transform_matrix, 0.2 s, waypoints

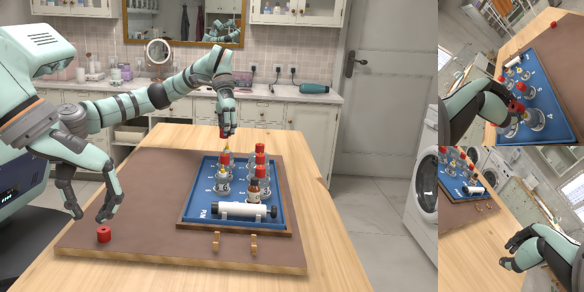R 524 -331 187, 0 0 -100, 97 25 0, 17, tips 12 25 104, 18 54 105, 3 54 105. L 604 236 134, -1 0 -100, -52 86 0, 18, tips 13 -23 104, 17 -55 105, 3 -53 105. Base. Camera 750 -708 425, -16 93 -33, 98 18 4
right matrix: -0.251 0.968 -0.001 0.524 0.968 0.251 0.001 -0.331 0.001 -0.001 -1.000 0.187; gripper: 0.017; thumb: 0.012 0.025 0.104; index: 0.018 0.054 0.105; middle: 0.003 0.054 0.105
left matrix: -0.856 -0.517 -0.010 0.604 -0.517 0.856 -0.003 0.236 0.010 0.002 -1.000 0.134; gripper: 0.018; thumb: 0.013 -0.023 0.104; index: 0.017 -0.055 0.105; middle: 0.003 -0.053 0.105
base: 0.000 0.000 0.000

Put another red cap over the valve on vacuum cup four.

right matrix: -0.251 0.968 -0.001 0.524 0.968 0.251 0.002 -0.331 0.002 -0.001 -1.000 0.187
left matrix: -0.840 -0.542 -0.002 0.612 -0.542 0.840 -0.001 0.239 0.003 0.000 -1.000 0.128; gripper: 0.003; thumb: 0.014 -0.034 0.101; index: 0.017 -0.049 0.103; middle: 0.003 -0.049 0.104
